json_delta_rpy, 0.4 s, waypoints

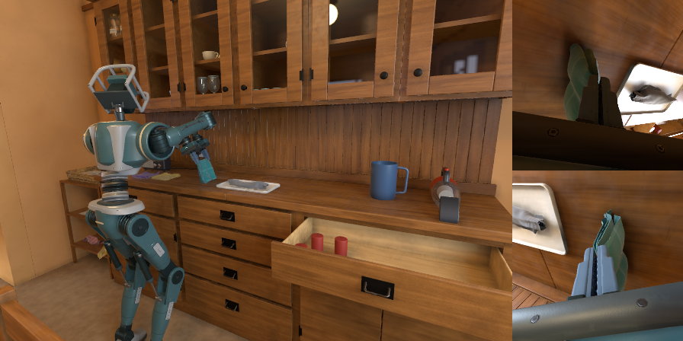R 457 -78 322, 15 -44 -89, -16 88 -46, 3. L 579 -61 323, 8 -45 -89, 15 -88 46, 2. Base. Camera -834 -1260 599, 85 50 -20, 50 -86 -3

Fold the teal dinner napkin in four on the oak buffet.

{"right": {"position": {"x": -8.3, "y": 45.9, "z": -15.2}, "rotation": {"roll": 0.3, "pitch": -0.1, "yaw": 0.0}, "grip": 0.02}, "left": {"position": {"x": -7.1, "y": 46.7, "z": -15.4}, "rotation": {"roll": 0.0, "pitch": 0.2, "yaw": -0.1}, "grip": 0.01}, "base": {"forward": -0.1, "left": -0.2, "turn_left": 0.0}}
